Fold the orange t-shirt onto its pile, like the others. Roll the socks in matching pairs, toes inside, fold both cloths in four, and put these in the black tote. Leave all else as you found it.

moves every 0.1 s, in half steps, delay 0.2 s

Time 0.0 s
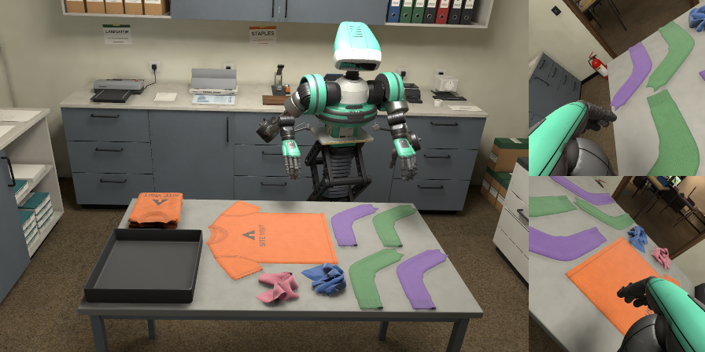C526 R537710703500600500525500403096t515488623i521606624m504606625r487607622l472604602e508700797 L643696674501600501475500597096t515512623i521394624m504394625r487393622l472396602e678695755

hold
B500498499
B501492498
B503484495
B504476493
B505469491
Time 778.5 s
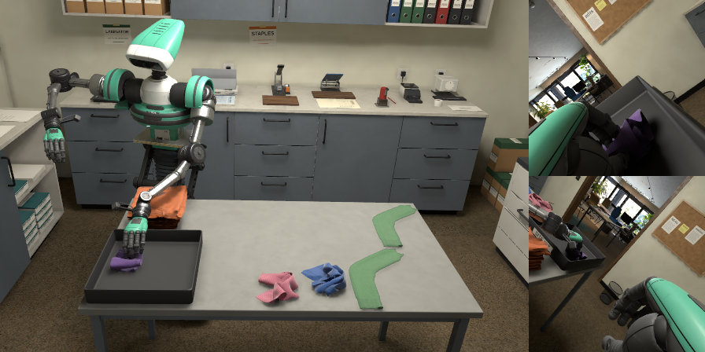C526 R292695682515593466538463415020t515529624i521565625m504565625r487565622l472568610e253642797 L384743584500586449500551586008t517461623i521436626m503439625r488444622l472443609e424695702

hold
L502504499
hold
hold
R502498499
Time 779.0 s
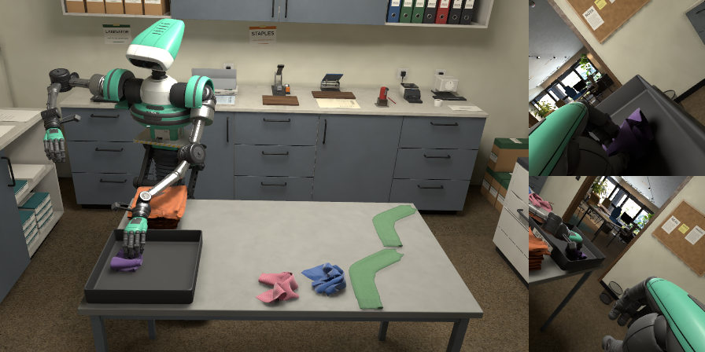C526 R292695682515593466538463415020t515529624i521565625m504565625r487565622l472568610e253642797 L384743584501586450499550586008t517461623i521436626m503439625r488444622l472444609e424695702

hold
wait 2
L500504500503500501500t501476489
L500502500507500500500i499519494m501509497
L501502502510500501500t500483493i499515495m501507497r500499500l500498500
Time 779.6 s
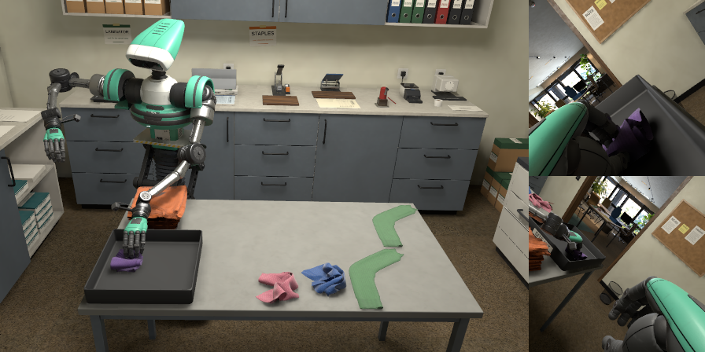C526 R292695682515593466538463415020t515529624i521565625m504565625r487565622l472568610e253642797 L384743584501586450499550586008t517461623i521436626m503439625r488444622l472444609e424695702

L501502502512500500500t499496499i499507498m501502499r500496500l500494500
L499502503512500500500t498507501i499501499m500498500r500493500l500493500
L499500503512500500500i500501499m500499500l500494500
L499498503512500500500t498509500i500496499m500494500r500492500l500492500e505490490
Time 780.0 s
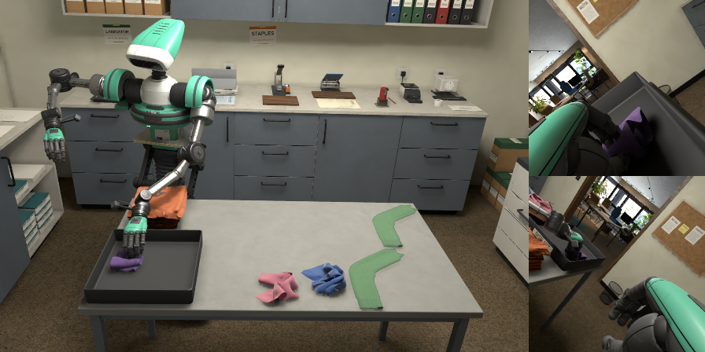C526 R292695682515593466538463415020t515529624i521565625m504565625r487565622l472568610e253642797 L384743585501590456499544590011t517464624i521437626m504439625r487442622l472440609e424694702

L500498504514500501500t499504500i500499500m500497500r500497500l500497500
L500498504514500501500t499509500i500494500m500491500r500493500l500493500
L499496506514500501500t500503500i500496500m500494500r500497500l500497500
L499496506516500500500t500506500i500491500m500489500r500493500l500492500
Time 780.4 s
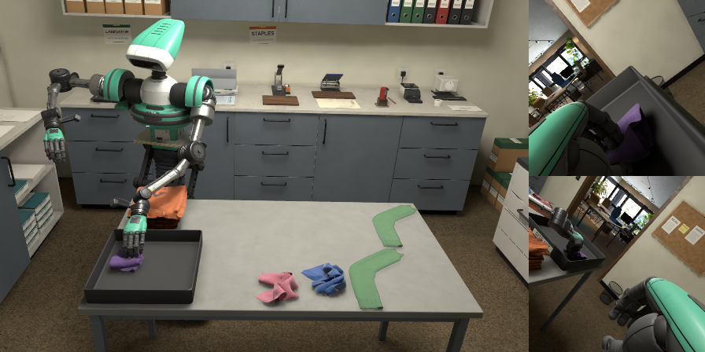C526 R292695682515593466538463415020t515529624i521565625m504565625r487565622l472568610e253642797 L384743586501594465499535594026t515474625i521433625m504433625r487434622l472432609e425692699

L500492504514500501500t500501500i500495500m500494500r500497500l500497500
L500482504t500503500i500493500m500493500r500495500l500495500
L500468504t500503500i500495499m500495500l500497500
R500500500 L500456504i500498500m500499500r500497500l500497500
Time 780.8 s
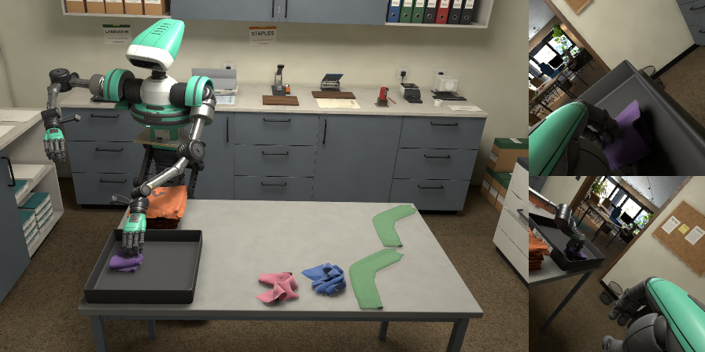C526 R292695682515593466538463415020t515529624i521565625m504565625r487565622l472568610e253642797 L384742587501596474499526596038t515478625i521426625m504424625r487428622l472426609e424690698

L500446504502502499500i500502500m500503500
L502442508503504501500
L506442513504506500500
L512440523504508500500
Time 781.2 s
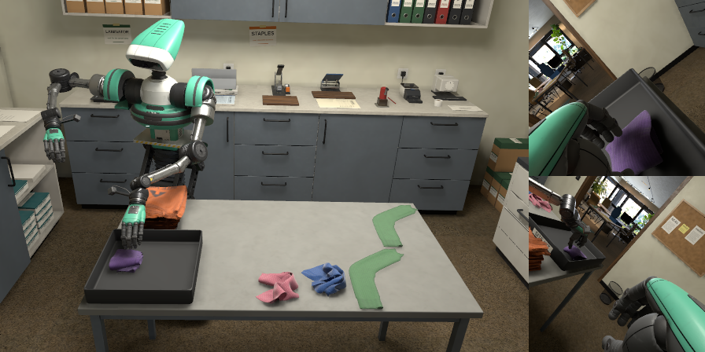C526 R292695682515593466538463415020t515529624i521565625m504565625r487565622l472568610e253642797 L384730589500597474500526597042t514481624i521424625m504424625r487425622l472423609e428691698

L517434532504508500500
L523430542506508499500
L528426549507508500500
L532422556507510500500
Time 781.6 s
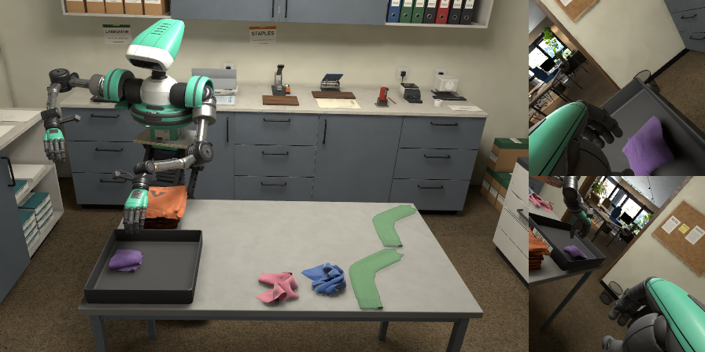C526 R292695682515593466538463415020t515529624i521565625m504565625r487565622l472568610e253642797 L388717595499598478506522597042t514481624i521425625m504425625r487425622l472423609e435693700

L533422557506510499500
L528434549504506500500e540494504
L522454536504504500500
L511476519
